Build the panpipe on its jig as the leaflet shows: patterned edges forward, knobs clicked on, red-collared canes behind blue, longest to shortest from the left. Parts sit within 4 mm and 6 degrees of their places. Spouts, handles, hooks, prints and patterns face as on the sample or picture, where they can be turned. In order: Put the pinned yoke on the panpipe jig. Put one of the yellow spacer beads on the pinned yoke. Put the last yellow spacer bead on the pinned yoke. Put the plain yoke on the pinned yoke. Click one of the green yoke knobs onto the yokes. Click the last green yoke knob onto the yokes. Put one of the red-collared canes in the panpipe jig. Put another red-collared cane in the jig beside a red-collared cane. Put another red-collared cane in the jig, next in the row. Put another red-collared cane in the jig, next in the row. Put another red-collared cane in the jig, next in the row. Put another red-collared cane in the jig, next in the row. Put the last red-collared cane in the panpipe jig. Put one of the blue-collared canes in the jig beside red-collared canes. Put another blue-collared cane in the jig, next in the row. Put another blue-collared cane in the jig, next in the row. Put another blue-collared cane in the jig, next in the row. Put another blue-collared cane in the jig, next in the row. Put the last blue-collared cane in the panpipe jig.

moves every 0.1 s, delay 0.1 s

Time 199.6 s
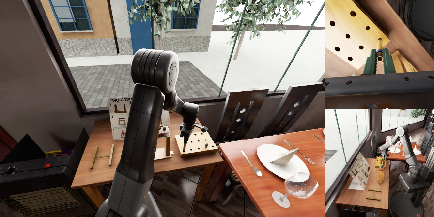C535 R537653380500600500450500413012e496527331

R493451499
R489450499
R484451498
R478453498
R473456498
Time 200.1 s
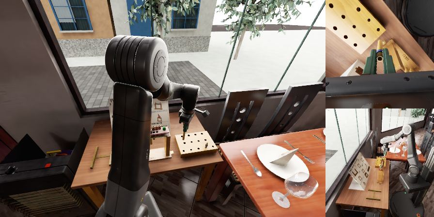C535 R533627380500600500450500413012e488518316

R468460498
R464464497
R459468496
R456472496
R454476496
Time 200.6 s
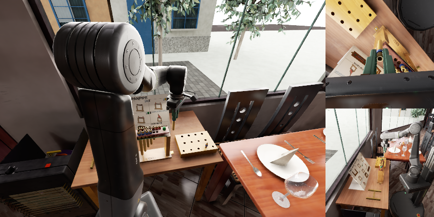C535 R515606379501600500450500413012e478512301

R454480497
R457491497
R463503497
R478511498
R492513499
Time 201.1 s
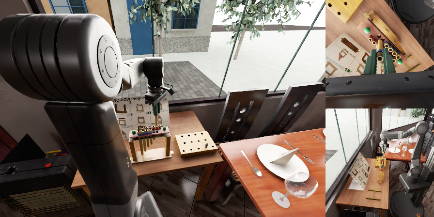C535 R492599378501600500450500413012e473510292

R499509500
hold
R500500499
hold
R500501499
R500507500
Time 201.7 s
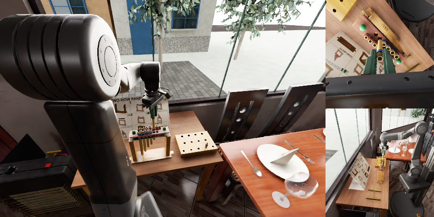C535 R490603377500600500450500413012e472511293

R500514500
R500517500
R499516499
R499513499
R499509499
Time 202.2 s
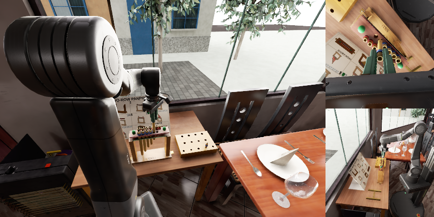C535 R490610377500600500450500413012e472511296

R500505499
hold
hold
hold
R499504500
R499510500
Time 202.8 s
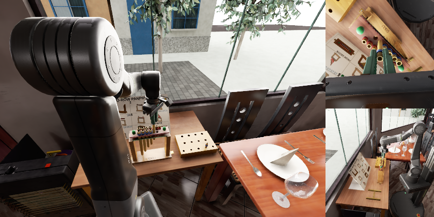C535 R490613377500600500450500413012e472511297

R500513499
R500513499
R500512499
R499512500
R500513499
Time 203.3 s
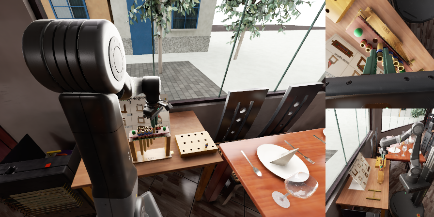C535 R490618377500600500450500413012e473512300

R500513499
R500512499
R499512499
R499512499
R500511499500500500510
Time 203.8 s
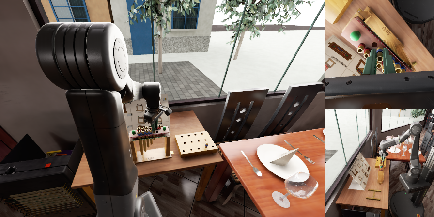C535 R490626377500600500450500413012e473513305

R500506500500500500504
hold
hold
hold
hold
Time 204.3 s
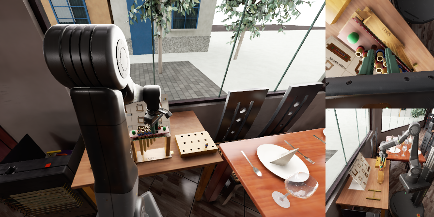C535 R490629378500600500450500413016e473513307

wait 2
R500492499
R501483499
R509475500
R520475501500500500507
R534491503
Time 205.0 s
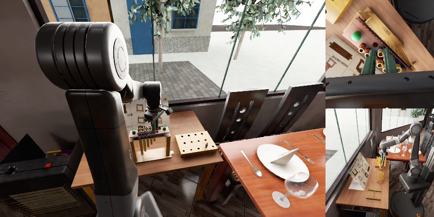C535 R492623378500600500450500413016e473513303

R544510505
R548520506
R548521505
R548520504500499499500
R548520505
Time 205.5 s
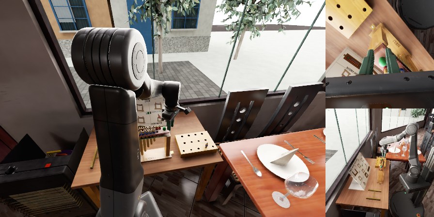C535 R514627380499600500450499413023e481515312

R548520505
R548520505
R548520505
R548520504501499500500
R547520504
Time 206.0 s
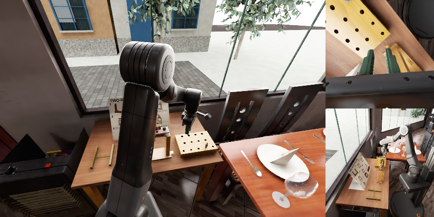C535 R541638383500600499451499413023e495523325

R547520505
R548520505500500499500
R547521505
R539525504
R529529503
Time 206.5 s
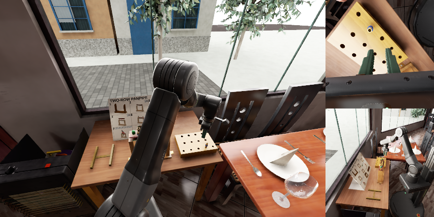C535 R566649386499600500452500412023e512535335

R516525501
R506518500
R501509500
R499503499
hold
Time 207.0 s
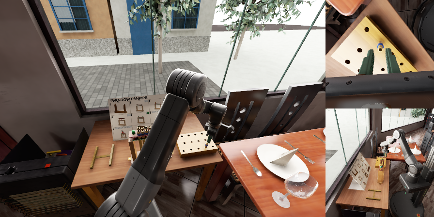C535 R575660387500600500452500412023e519544341

hold
hold
hold
R499505499
R499511499
R499516499
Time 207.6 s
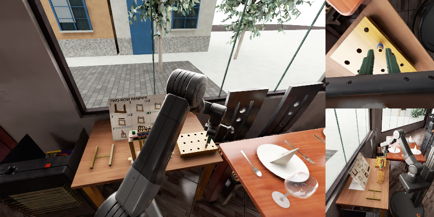C535 R575662387500600500452500412023e519544341

R499518499500499500500
R499517499
R499512499
R499506499
hold
